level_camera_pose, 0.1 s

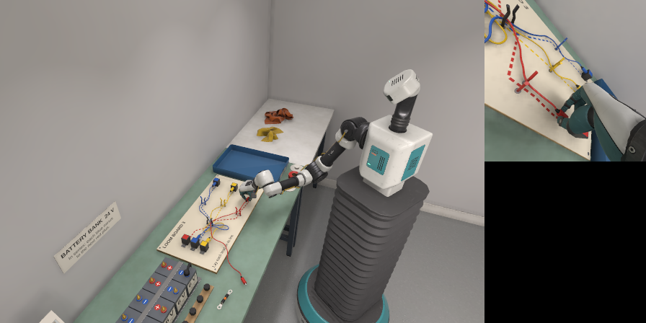R 17 1152 1252, 8 98 17, -90 0 43, 3, tips 15 35 124, 16 60 126, 6 45 63, -10 43 56, -22 42 51. Base. Camera 1200, -1 58 81, 100 1 0
R504788563508598517410500543003t500500500i500500500m500500500r500500500l500500500 B500500500

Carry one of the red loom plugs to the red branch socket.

R507788567512597523410500543000t500507498i501492498r499500500l501499501
